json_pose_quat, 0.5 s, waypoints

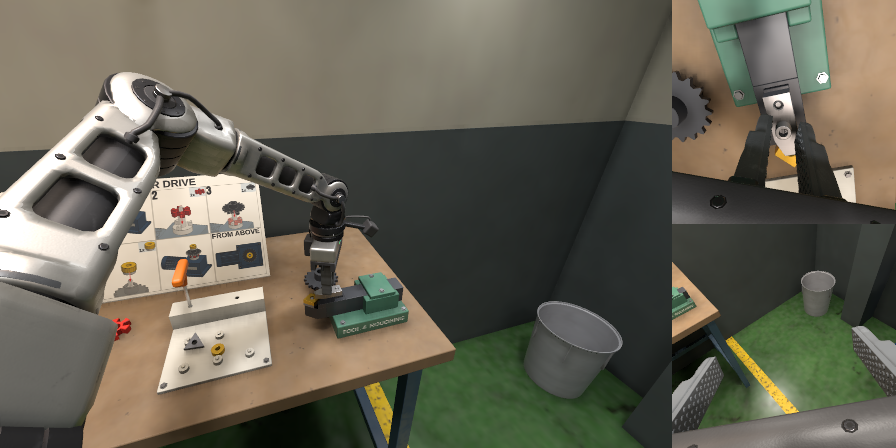R 165 -330 426, 85 23 -47, 32 -94 12, 110. L 502 361 108, 0 0 -100, -88 -47 0, 21. Base. Head 36 26. Camera 114 54 496, 72 53 -44, 59 -81 0
{"right": {"position": [0.165, -0.330, 0.426], "rotation": [0.033, -0.840, -0.170, -0.513], "gripper": 0.110}, "left": {"position": [0.502, 0.361, 0.108], "rotation": [0.000, -0.858, 0.514, 0.001], "gripper": 0.021}, "base": [0.000, 0.000, 0.000], "head": [0.634, 0.459]}

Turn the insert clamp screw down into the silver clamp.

{"left": {"position": [0.502, 0.360, 0.108], "rotation": [-0.001, -1.000, -0.009, 0.001]}, "base": [0.000, 0.000, -0.001]}
